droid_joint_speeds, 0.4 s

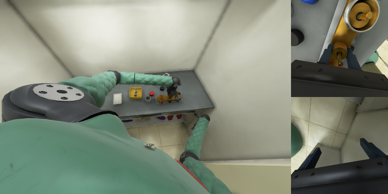R joints 17 -8 14 57 -12 -72 -80, 732 -233 577, 0 0 -100, 95 -30 0, 110. L joints 46 36 -72 93 54 -82 16, 728 155 864, 0 1 -100, -62 -78 0, 39. Torso joints 930. Base. Head 34 55. Camera 124 43 1677, 46 31 -83, 56 -83 0

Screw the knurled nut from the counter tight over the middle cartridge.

[0.00, 0.00, 0.00, -0.01, 0.00, 0.00, 0.00, 0.00, 0.14, 0.03, -0.21, 0.00, 0.09, 0.11, -1.22, 0.74, 0.002, 0.000, 0.000, 0.000, 0.00, 0.00]
